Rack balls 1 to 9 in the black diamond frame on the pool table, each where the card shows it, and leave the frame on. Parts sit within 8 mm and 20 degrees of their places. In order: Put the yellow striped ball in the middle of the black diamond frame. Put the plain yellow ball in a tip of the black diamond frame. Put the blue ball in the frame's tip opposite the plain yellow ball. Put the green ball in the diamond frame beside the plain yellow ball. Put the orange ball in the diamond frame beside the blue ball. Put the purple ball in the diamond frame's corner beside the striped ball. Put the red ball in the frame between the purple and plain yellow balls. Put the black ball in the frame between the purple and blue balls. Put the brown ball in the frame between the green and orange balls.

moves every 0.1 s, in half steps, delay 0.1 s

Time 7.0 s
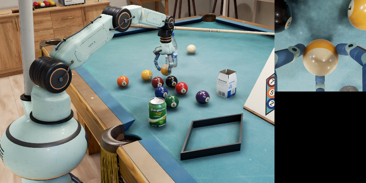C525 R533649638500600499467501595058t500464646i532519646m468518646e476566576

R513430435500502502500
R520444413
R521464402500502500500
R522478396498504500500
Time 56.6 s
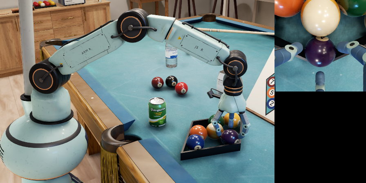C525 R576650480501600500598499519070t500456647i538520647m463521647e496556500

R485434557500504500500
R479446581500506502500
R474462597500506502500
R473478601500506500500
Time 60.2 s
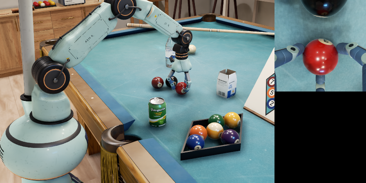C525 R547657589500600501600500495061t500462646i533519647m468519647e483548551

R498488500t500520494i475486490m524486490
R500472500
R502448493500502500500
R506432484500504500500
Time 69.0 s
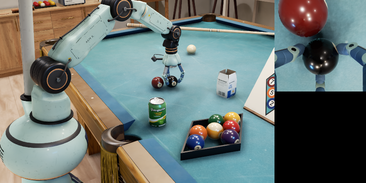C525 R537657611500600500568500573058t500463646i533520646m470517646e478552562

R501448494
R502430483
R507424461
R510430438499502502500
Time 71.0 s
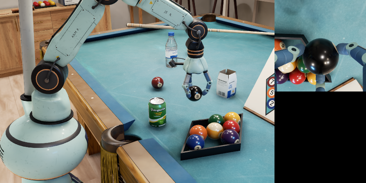C525 R552633523500600500573500568058t500463646i533519646m470518646e475530521

R517500395498502500500
R517502395498504500500
R516508397
R516516399500502498500
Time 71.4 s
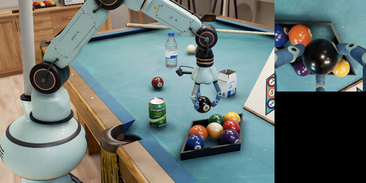C525 R556634499499600500574501567058t500463646i533519646m470518646e479533511

R515526410
R512536425
R508538457498502500500
R503534481
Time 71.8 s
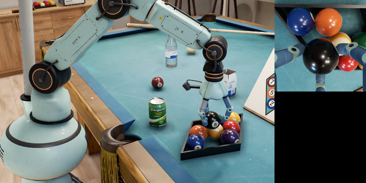C525 R559639479500600501575500566058t500463646i533519646m470518646e484539502

R501518494
hold
hold
hold
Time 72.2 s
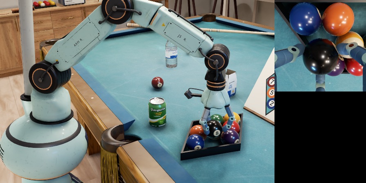C525 R560644476500600500575500566058t500463646i533519646m470518646e486542500

hold
hold
R500512502
R500526502
R500532500
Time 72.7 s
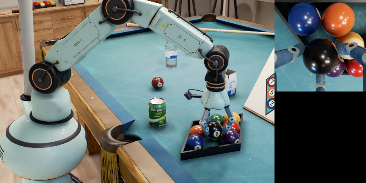C525 R560646477500600500575500566058t500463646i533519646m470518646e486542500

R500530500
R500522500m522486490
R500514500
R498508500
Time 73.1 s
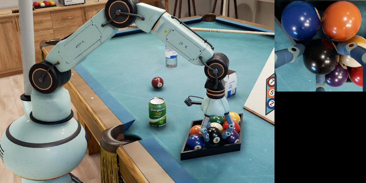C525 R560652477500600500575501566058t500463646i533519646m470517646e488545500

R500504500
R500500500501500498500
R500500500
R500498500500500500500
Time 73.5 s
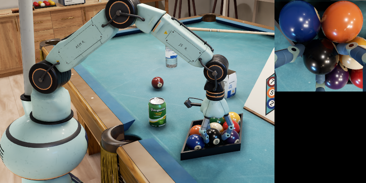C525 R560653477500600500575499566058t500463646i533519646m470517646e489545500

hold
R500500500t500515496i482488494m517489493
Rt500505499i494496499m506496499
R500496500t500499500i501501500m499501500
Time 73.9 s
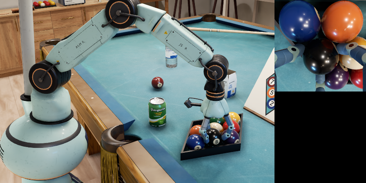C525 R560653477500600500575500566058t500463646i533519646m470517646e489545500

R500486500t500497500i503502500m497502500
R498474500t500496500i504502500m496502500
R497456505t500491500i508504500m490506500
R496444516t500493500i505503500m491505500
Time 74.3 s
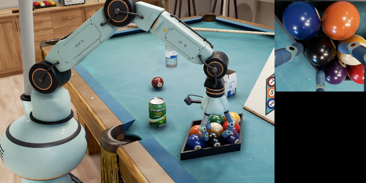C525 R560649477500600500575500566067t500459646i537522647m466520647e488544500

R489438540m494503500
R481440564500500502500
R473452585
R470470598
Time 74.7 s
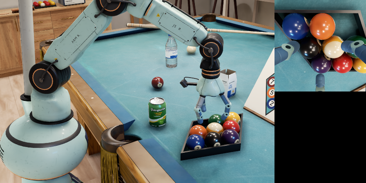C525 R557636487500600500575500566079t500453646i541524647m459523647e482536505

R470484604
R470492604
R468498607
R468500605
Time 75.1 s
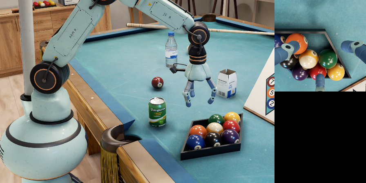C525 R550633510500600500575500566079t500453646i541524647m459523647e474529515

R468500607
R468500607
R468500607
R468500607
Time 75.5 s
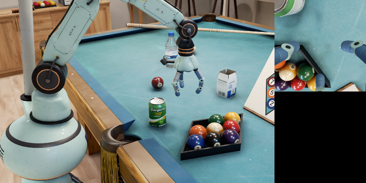C525 R542633534500600499575501566079t500453646i541524647m459523647e469526524

R468500607
R468500605
R468500607
R468500607
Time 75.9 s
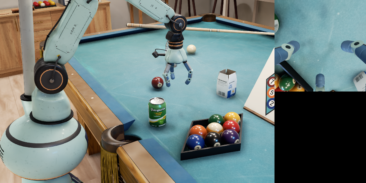C525 R535633557500600499575501566079t500453646i541524647m459523647e465525532

R470500604
R470500604
R468502607
R467508603
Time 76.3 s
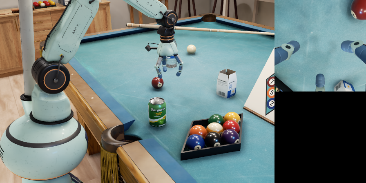C525 R528633581500600499575501566079t500453646i541524647m459523647e464526541

R468516605
R471524600
R475540584
R481552566
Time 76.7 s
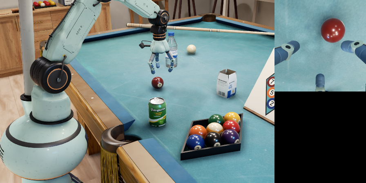C525 R521637603500600499575501566079t500453646i541524647m459523647e464531551

R489550538
R496540516
R499524502
hold
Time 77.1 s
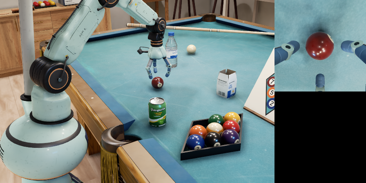C525 R519647610500600499575501566079t500453646i541524647m459523647e467538559

hold
hold
R498516499502500500500t500505500i496497500m504498500
R498532499
R500538498t500505500i496497500m504498500
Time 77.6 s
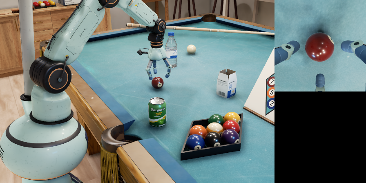C525 R519649610500600500575500566077t500454646i540524647m459523647e467538559

R500534500t500505500i496498500m505498500
R500526500t500505500i496498500m505497500
R500516500t500505500i496498500m505497500
Rt500501500i496498500m505497500
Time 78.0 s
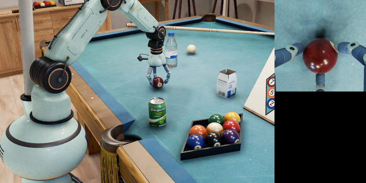C525 R519656610500600500575500566065t500461647i535520647m465520647e469541561

Rt500499500i499499500m505497500
Rt500507499i492495498m509495498
Rt500515496i483490495m517490494
R500500500t500521494i475486491m524486490
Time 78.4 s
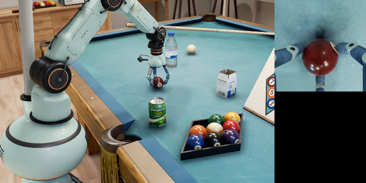C525 R519657610500600500575500566061t500461647i534519647m468518647e470541561

R500488500m523486490
R500470498
R501448494
R504432484
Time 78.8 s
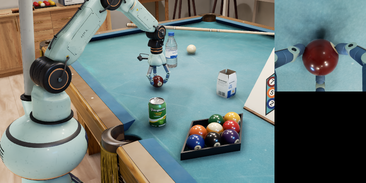C525 R519654610500600500575500566058t500463646i533519646m469518647e469540560

R514426464
R521432441
R526444422
R530460410
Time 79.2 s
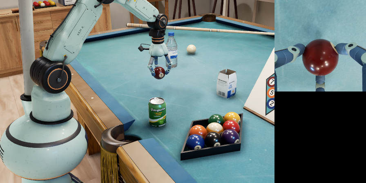C525 R521639602500600500575500566058t500463646i533519646m469518647e465532552

R532476404
R533488399
R534496397
R533498401
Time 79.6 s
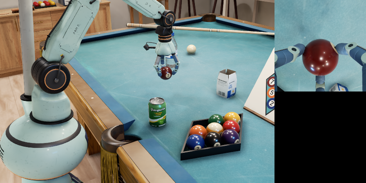C525 R528633581500600501575500566058t500463646i533519646m469518647e464527542

R535500399
R535498399
R533498397
R533498399
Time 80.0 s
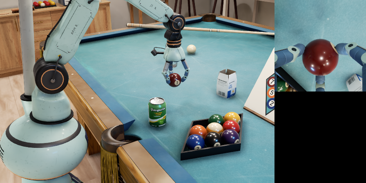C525 R536633559500600501575500566058t500463646i533519646m469518647e466525533

R533500399
R533500401
R535500399
R533502401
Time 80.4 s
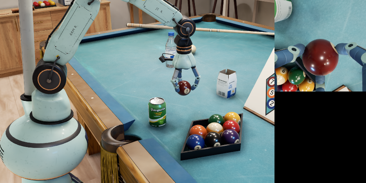C525 R543633537500600501575500566058t500463646i533519646m469518647e469526526

R533508399
R532516404
R529526415
R524536430
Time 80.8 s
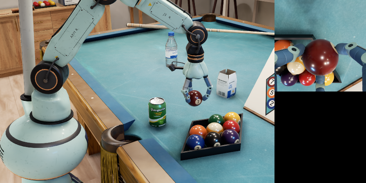C525 R552636512499600501575500566058t500463646i533519646m469518647e477531516

R514538457498502499500
R505532480
R501518496t500519494i477485491
hold
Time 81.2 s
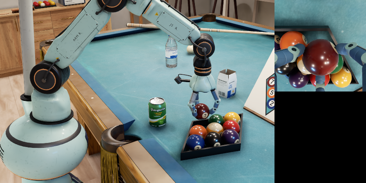C525 R554643504500600501576500565058t500463646i533519646m469518647e481535513

hold
hold
hold
R500514500
R500528500
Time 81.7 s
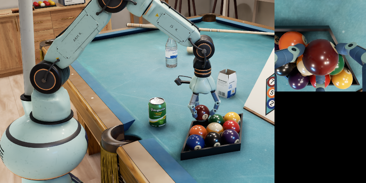C525 R554644504500600500576500565058t500463646i533518646m469518647e481535513

R500534502
R500530502
R500524500
R500516498
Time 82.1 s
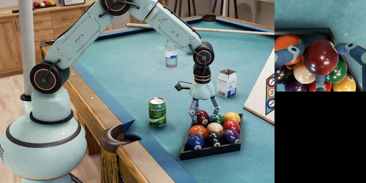C525 R555651504500600500576500565058t500463646i533518646m469518647e484538513

R500508500
R500504500
R500502500
hold
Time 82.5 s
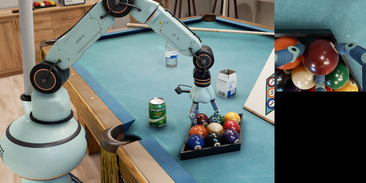C525 R555653504500600500576500565058t500463646i533518646m469518647e485539513

hold
Rm522485491
R498500500t500515496i482489494m517489494
Rt500505499i494496499m506496499
R500496500t500499500i501500500m499501500
R500488500498500500500t500497500i503501500m498502500
R500478500t500495500i504502500m496502500
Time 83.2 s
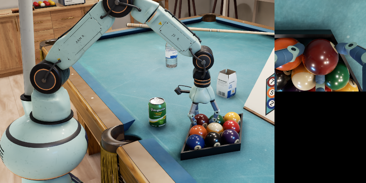C525 R554653504500600500576500565060t500462647i534519647m468518647e485539513

R500462500t500490500i508505500m491505500
R498448500t500493500i506504500
R492434500
R484422500i501501500
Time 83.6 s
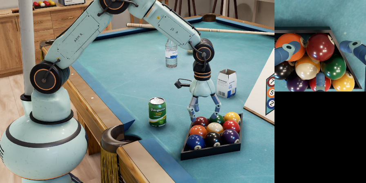C525 R554646504500600500576500565077t500453647i541523647m461523647e482536513

R469416501
R455418503
R447434503
R445452503
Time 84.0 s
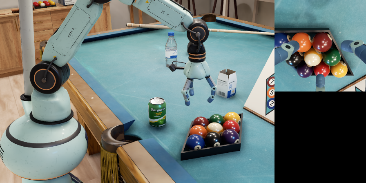C525 R548628505500600500576500565080t500452647i541524647m458524647e470526515

R451468502
R463482501
R484492500
R496498501
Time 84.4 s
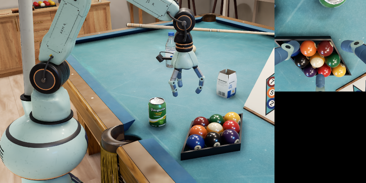C525 R537620505500600500576500565080t500452647i541524647m458524647e459519516

hold
hold
hold
hold
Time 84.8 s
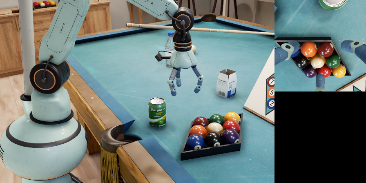C525 R537619505500600500576500565080t500452647i541524647m458524647e459519516

hold
hold
hold
hold
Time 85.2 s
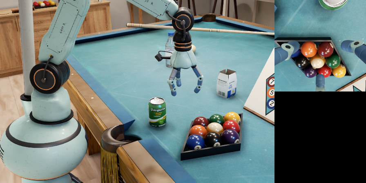C525 R537619505500600500576500565080t500452647i541524647m458524647e459519516

hold
hold
hold
hold
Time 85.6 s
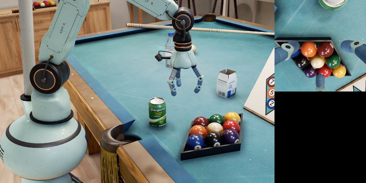C525 R537619505500600500576500565080t500452647i541524647m458524647e459519516

done
